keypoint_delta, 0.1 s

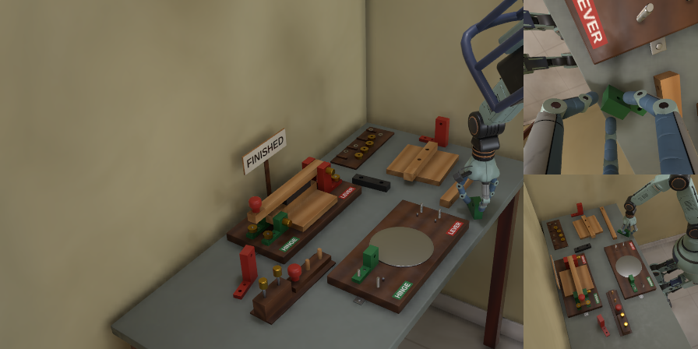R 519 1094 1540, 0 100 0, -1 0 100, 42, tips 0 -29 146, 25 15 146, -26 15 146. Base. Camera 1150, -5 52 85, 100 9 0

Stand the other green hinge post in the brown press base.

R500510500500500505500500496t500500500i500500500m500500500
